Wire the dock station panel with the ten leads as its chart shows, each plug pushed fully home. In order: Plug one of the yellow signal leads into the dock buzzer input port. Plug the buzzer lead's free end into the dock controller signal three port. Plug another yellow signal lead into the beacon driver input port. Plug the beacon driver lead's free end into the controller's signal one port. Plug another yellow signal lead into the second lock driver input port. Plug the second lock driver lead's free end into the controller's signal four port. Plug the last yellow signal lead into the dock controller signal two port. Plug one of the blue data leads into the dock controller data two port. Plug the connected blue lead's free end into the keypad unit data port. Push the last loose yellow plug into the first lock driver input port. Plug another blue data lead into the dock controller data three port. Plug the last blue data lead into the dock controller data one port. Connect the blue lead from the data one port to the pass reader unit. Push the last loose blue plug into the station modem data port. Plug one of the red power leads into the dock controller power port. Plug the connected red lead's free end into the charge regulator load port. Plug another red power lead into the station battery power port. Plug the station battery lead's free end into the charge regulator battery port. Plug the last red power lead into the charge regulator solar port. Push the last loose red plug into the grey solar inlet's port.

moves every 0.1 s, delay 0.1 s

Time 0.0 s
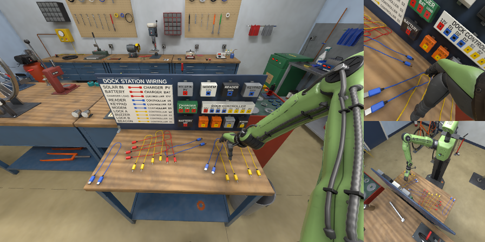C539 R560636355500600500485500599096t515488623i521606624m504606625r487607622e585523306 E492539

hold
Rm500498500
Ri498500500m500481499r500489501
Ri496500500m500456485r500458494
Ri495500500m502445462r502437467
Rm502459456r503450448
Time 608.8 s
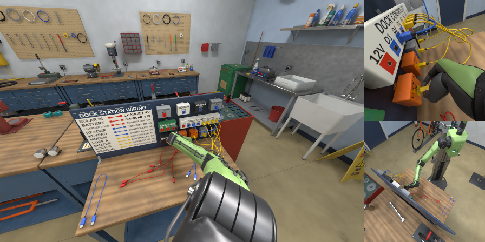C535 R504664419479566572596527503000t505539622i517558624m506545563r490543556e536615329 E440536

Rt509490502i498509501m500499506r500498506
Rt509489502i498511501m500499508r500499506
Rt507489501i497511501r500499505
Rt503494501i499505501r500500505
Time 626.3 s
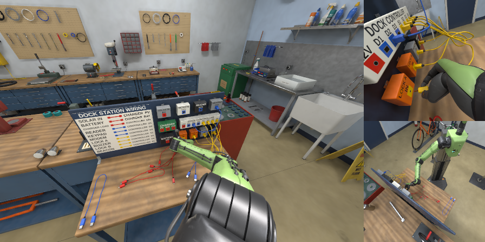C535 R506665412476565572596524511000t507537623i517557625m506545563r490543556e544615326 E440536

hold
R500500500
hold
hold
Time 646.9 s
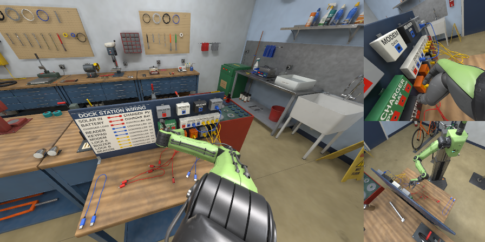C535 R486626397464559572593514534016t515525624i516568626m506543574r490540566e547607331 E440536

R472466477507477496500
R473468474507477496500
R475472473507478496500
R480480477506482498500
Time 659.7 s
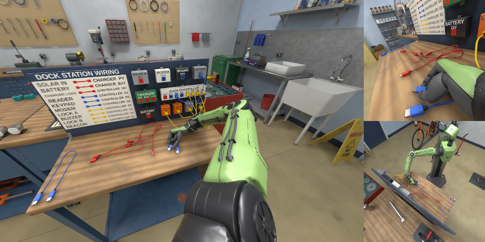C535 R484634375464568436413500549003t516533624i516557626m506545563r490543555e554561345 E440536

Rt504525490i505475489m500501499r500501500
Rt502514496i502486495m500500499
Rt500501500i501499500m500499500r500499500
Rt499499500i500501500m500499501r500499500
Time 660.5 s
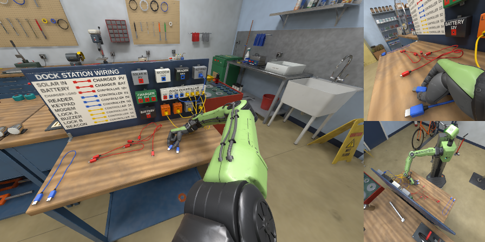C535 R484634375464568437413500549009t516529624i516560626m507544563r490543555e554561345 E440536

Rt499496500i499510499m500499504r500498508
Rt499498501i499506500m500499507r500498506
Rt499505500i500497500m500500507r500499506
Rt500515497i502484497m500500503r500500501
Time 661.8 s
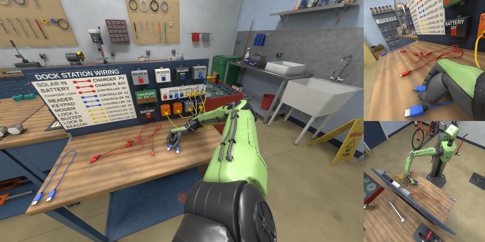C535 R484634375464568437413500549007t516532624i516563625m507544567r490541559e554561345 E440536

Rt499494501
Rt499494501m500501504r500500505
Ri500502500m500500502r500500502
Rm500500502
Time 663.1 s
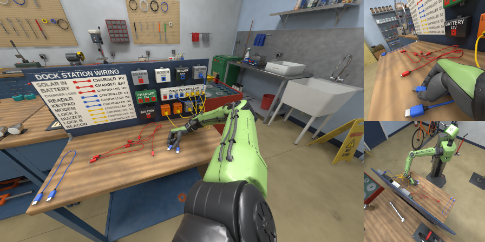C535 R484634375464568436413500549005t516532625i516559627m506544574r490540566e554561345 E440536

Rt502529487i505473486m500500497r500500497
R499500499t501526489i504475488m500500497r500500497
Rt501517494i501483493m500500497r500500497
Rt501514496i501486495m500500497r500500497
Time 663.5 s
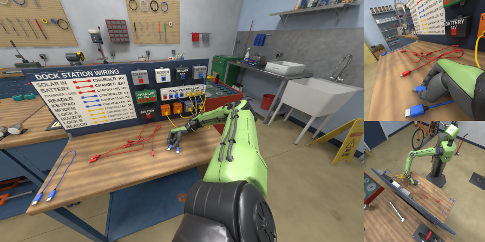C535 R484634375464568436413500549003t516533624i517558626m506544571r490540563e554561345 E440536

Rt501513496i501487495m500500497r500500497
Rm500500497r500501497
Rt501515495i503485495m500500497
Rt502520493i504480492m500500497r500501498
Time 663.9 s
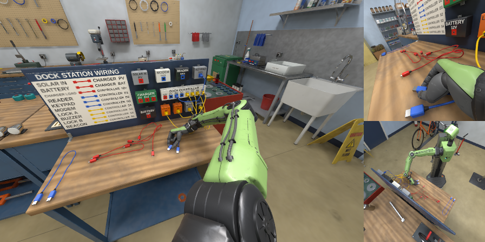C535 R484634375464568436413500549004t516533624i516558626m507544567r490541559e554561345 E440536

Rt502521492i504479491m500500497r500501498
Rt502522492i502478491m500501498
R500500500r500501499
Rt502523491i496477489
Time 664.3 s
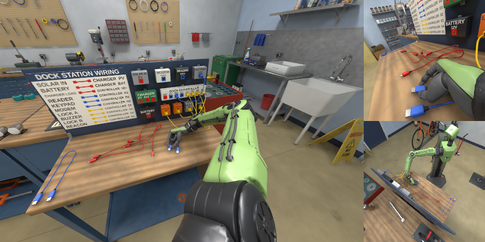C535 R484634375464568436413500549002t516534624i524557626m507544563r490542556e554561345 E440536

Rt503528488i498473486
Rt504532486i501468483r500501500
Rt504536482i506464479
Rt505540479i508461476
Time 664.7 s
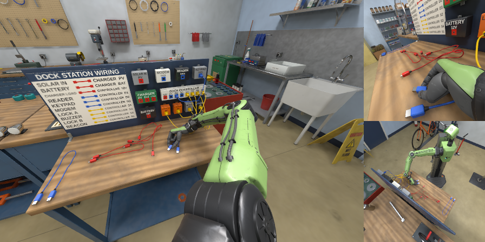C535 R484634375464568436413500549003t516533624i516558626m507545563r490543556e554561345 E440536

Rt504538480i508463477
Rt503526489i505475487m500499503r500498503
Rt500505498i501496497m500497505r500497506
Rt499493500i499508500m500499509r500499506
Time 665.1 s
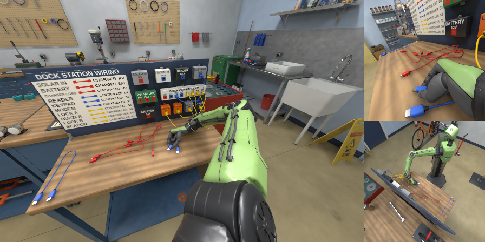C535 R484634375464568436413500549003t516534624i516558626m507545564r490543556e554561345 E440536

Rt499492500i499509500r500498507
Rt499491500i499509500r500499505
Rt499493501i499507500m499500502
Rt499495501m499500502
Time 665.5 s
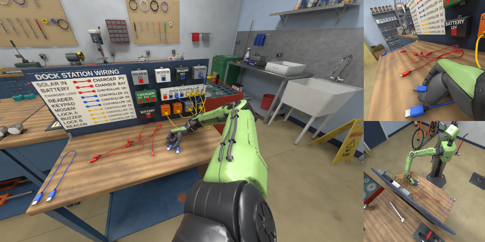C535 R484634375464568436413500549013t516528624i515566625m507544572r490540565e554561345 E440536

Rt499502500i500499500
Rt500515497i502486497m500500499r500501498
Rt502527492i504474492m500500497r500500497
Rt503532487i505470487m500500497r500500497
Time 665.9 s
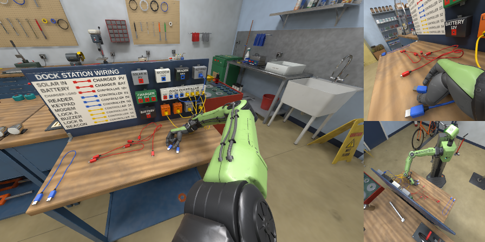C535 R484634375464568436413500549011t516529624i515566625m506544574r490540565e554561345 E440536

Rt502520492i503481492m500500497r500500497
Rt501512496i501489496m500500497r500500497
Rt501502500i500498500m500500497r500500497
Rt500494502i499506502m500500497r500500497
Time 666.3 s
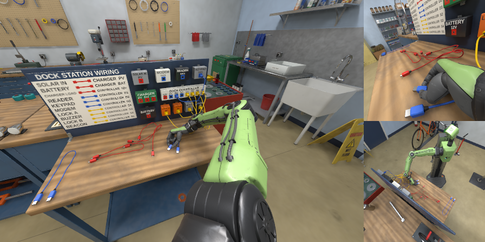C535 R484634375464568437413500549000t515536622i516559623m506544570r490540561e554561345 E440536

Rt500493502i499507502m500500497r500501498
Ri499505501m501500500r500501501
R500500500501499500500t500499500i500499500m500500501r500500501
R500500500503497499500t499502499i499501500m500500504r500499503
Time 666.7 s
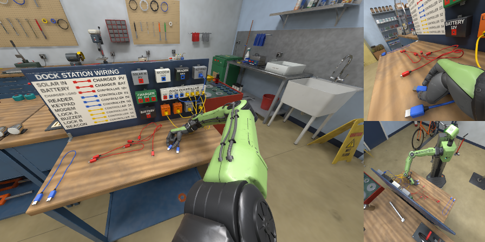C535 R484634375464568436413500549009t516531624i515565625m506544566r490541559e554561345 E440536

Rt499505500i500497500m499500507r500499506
R499500500501499499500t499503501i500497501
hold
R500500500t499504500i501495500
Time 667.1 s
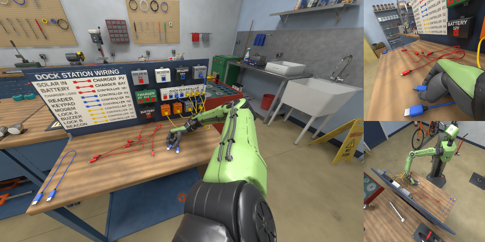C535 R484634375466570437412499547005t516534624i515564625m506543573r490540565e553560346 E440536

Rt499506498i501493498
Rt500516494i502483494m500500498r500501498
Rt502525490i504476490m500500497r500500497
Rt501517494i503484494r500500497
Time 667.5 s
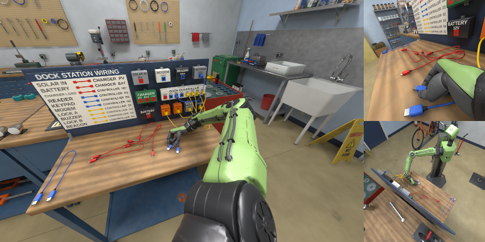C535 R484634375467570437412500547002t516535624i516561625m506544573r490541564e553560346 E440536

Rt500512496i500488496m500500497r500500497
Rm501500497r500500497
Rt501511496m501500497r500500497
Rm500500497r500501497
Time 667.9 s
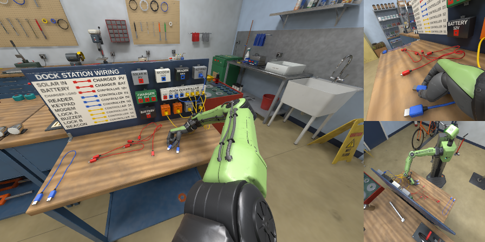C535 R484634375467570437412500547002t516536624i516561626m506544569r490540561e553560346 E440536

hold
Rt502518493i503481493m500500497r500501498
Rt502520493i503480492m500500497r500501498
Ri503479492m500500497
Ri504479492m500501498r500501499
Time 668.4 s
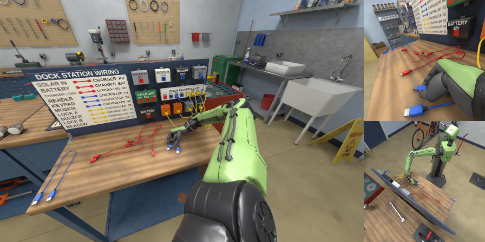C535 R484634375467570437412499547002t516536624i515561625m507544565r490542557e553560346 E440536

Rt502520492
Rm500501499
hold
hold
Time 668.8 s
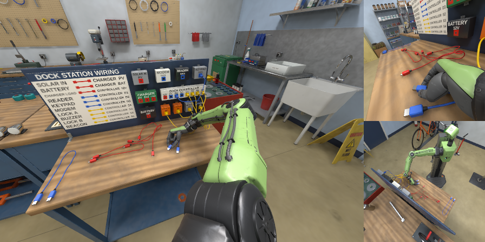C535 R484634375467570437412499547002t516536624i517561626m507545563r490543556e553560346 E440536

R498493501499499501500
R494481502498498502500
R483471506498500503500
R470466510499505504500
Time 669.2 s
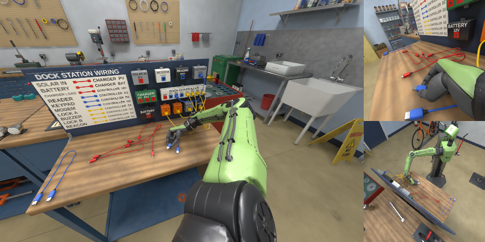C535 R483630375466569436411499545002t516536624i517561626m507545563r490543556e552559346 E440536

R460468512501511505500
R456473513503515505500t503522491i502477490
R458478513505518506500t504526488i503473487
R461480513505519506500t505530486i506469485
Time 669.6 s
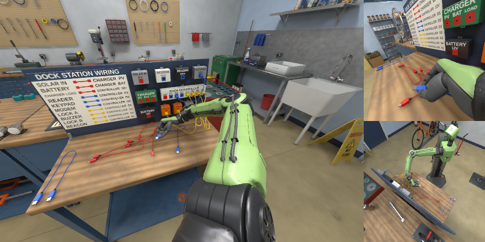C535 R467617381454567442418493557002t516536624i516561625m507545563r490543556e550555347 E440536

R465480512505520506500t505534483i507466482
R469480510505520507500t505538479i508462478
R474479509505520507500t505541476i509460475
R479477509504520507500
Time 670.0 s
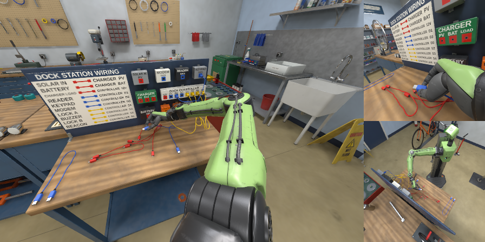C535 R450608387434566463439481577001t518536624i516560625m507545563r490543556e552555346 E440536

R483476509504520508500i509459475
R488475509504520508500
R494474511504521508500
R500474512504522508500t504536480i509461478r500501499
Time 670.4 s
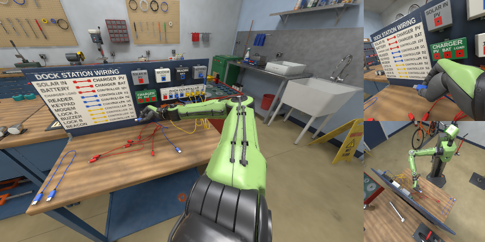C535 R442597392420559489466471590001t518537624i515561625m507545563r490543556e553557346 E440536

R506476513504522508500t504538478i509460476
R512477514503523507500t504539477i509459474
R518481516502524507500
R524484517502525506500
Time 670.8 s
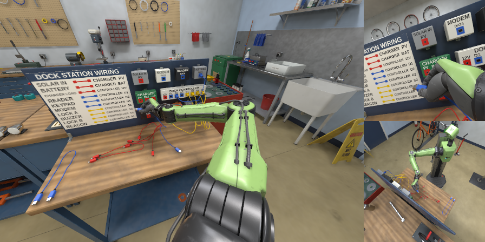C535 R444585399415549520502464593001t518537624i515561625m507545563r490544555e554561345 E440536

R529491517501526504500
R533497518499526502500
R530502515498522500500
R523505511497517499500
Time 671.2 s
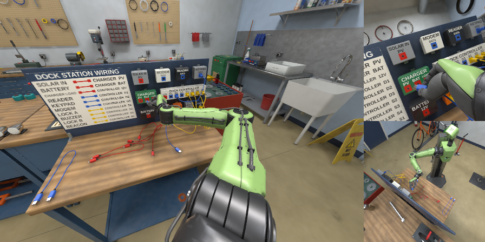C535 R457581408426544551539465585001t518538623i516561625m507545563r490544555e554571344 E440536

R514504506498510499500
R507502502499504500500
Rt502532484i507464481
Rt501525489i506470486m500501498r500500499
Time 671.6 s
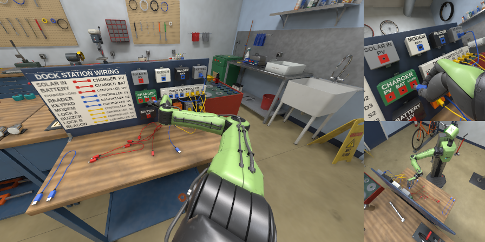C535 R464583411436546562552467579001t518538623i516561625m507545563r490544555e553577343 E440536

Rt500517493i504478491
Rt500518493m500500499
Rm500499501r500500501
hold
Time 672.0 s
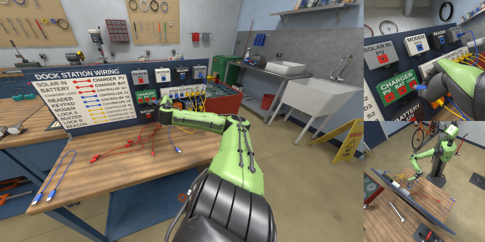C535 R464583411436546562552467579002t517536624i517561625m507546561r490544554e553577343 E440536

hold
hold
hold
hold
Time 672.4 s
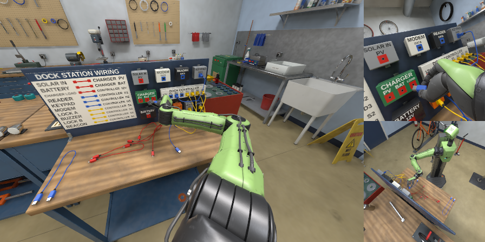C535 R464583411436546562552467579002t516536624i518561625m507545562r490544556e553577344 E440536

hold
Rt503520493i502479492 B495500507
B485500522
R500498499 B474499537
B471499542
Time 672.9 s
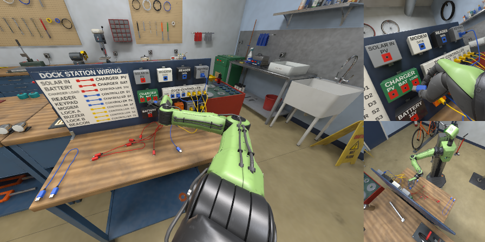C536 R464583411436546562552467579002t516536624i519561626m507545562r490544556e553577343 E440536

R501498498 B475499534
B487500517
R499502502t504520492i500479491
hold
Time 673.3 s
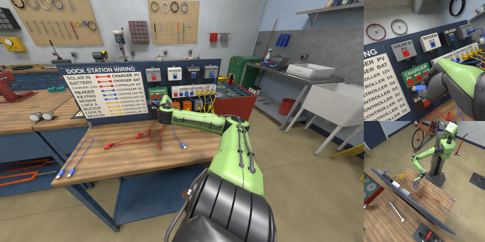C535 R463582411436546562552467579002t516536624i519561626m507545562r490544556e551578344 E440536

hold
Ri503480492
hold
hold
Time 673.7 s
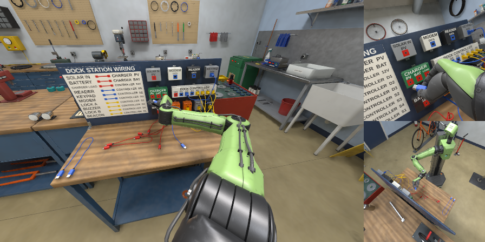C535 R464583411436546562552467579002t518536624i515560625m507545562r490544556e553577344 E440536

hold
hold
hold
hold
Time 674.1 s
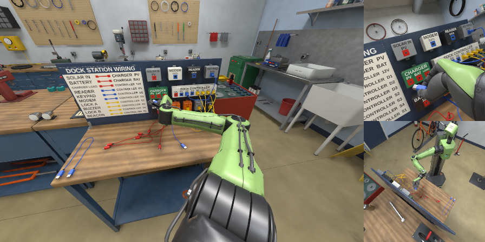C535 R464583411436546562552467579002t518536624i515560625m507545562r490544556e553577343 E440536

hold
hold
hold
Rt500520492i504480492
hold
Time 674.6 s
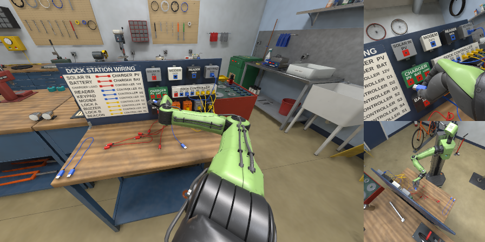C535 R464583411436546562552467579002t518536624i515560625m507545562r490544556e553577344 E440536

hold
hold
hold
hold
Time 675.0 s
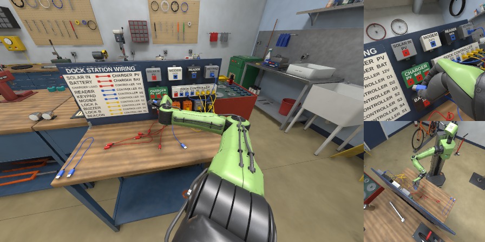C535 R464583411436546562552467579002t518536624i517561625m507545562r490544556e553577343 E440536

hold
hold
R508494507500505502500
R518487515501510503500
R529482522501516504500
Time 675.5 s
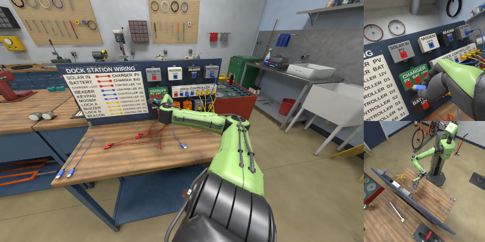C535 R466581413438544565557468576002t518536624i517561625m507545562r490544556e552577344 E440536

R539479527500522504500
R546481527498524504500t501522491i502477490
R550485525497525503500t502526488i504473487m500500501
R552490520494526503500t503531486i506469485
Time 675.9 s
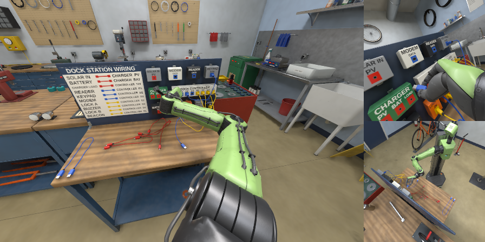C535 R484573426460543581580472554002t518536624i515560625m507545562r490544556e550577345 E440536

R552495515491526503500t503534483i507466482
R549502509488525503500t503538479i508463478
R545508506485523504500t504541476i509460475
R540515507482520506500
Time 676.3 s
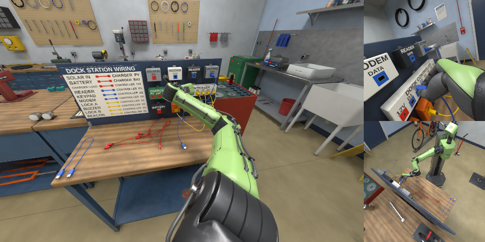C535 R507573432489555583595483524001t518536624i516560625m507545563r490544556e545579346 E440536

R533520508481517508500
R521520511485510507500
R509516514492503505500
R503509509497500503500
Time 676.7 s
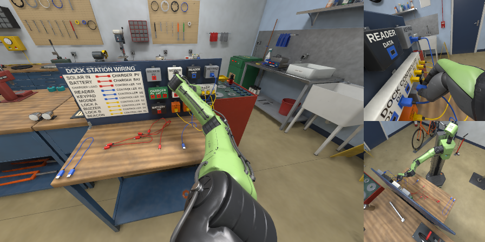C535 R518581436497573569600497508001t518537624i515561625m507545563r490544556e536580348 E440536

R501502503t503539477i509458474
Rt503536480i509460477
Rt502530486i507466483m500501499r500500499
Rt500522490i505473488m500501498
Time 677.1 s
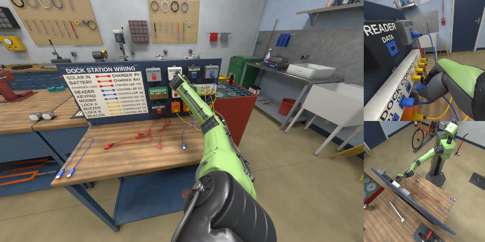C535 R519583438495574568600499508001t518537624i515561625m507545563r490544556e534581349 E440536

Rt499518493i504478491
Rm500499500
R500499500r500500501
hold
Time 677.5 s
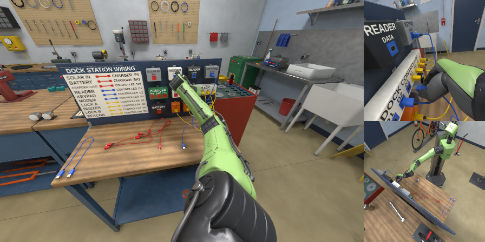C535 R519583438495573568600499508002t516536624i515561625m507545561r490544555e534581349 E440536

hold
R500500500
hold
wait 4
R500499503498497498500
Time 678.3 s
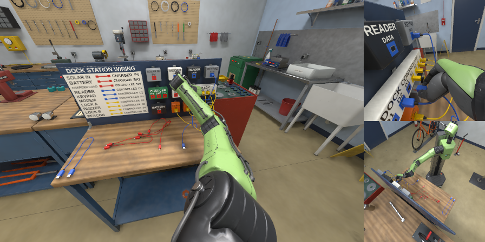C535 R519583438495573568600499508002t516535624i516561625m507545562r490544556e534581349 E440536

R500498506497494497500
R499499506498495498500
R499500505500498500500
R499500504501499501500
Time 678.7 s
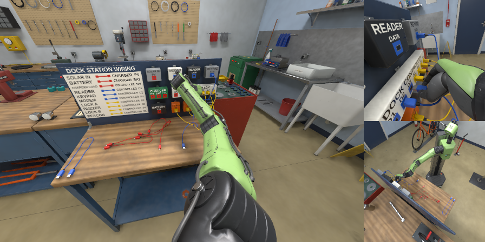C535 R519583440493576565599496514002t516535624i516561625m507545562r490544556e533580349 E440536

R499500503501499500500
R500500503501499500500
R500500503
hold
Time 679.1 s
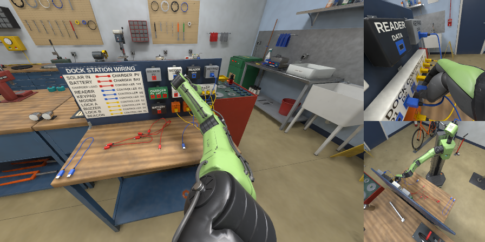C535 R518583442492575566599497516002t516535624i516561625m507545562r490544556e533580349 E440536

Rt503520493i504479492m500500501
hold
Rt503522491i503477490
Rt503526489i503472487
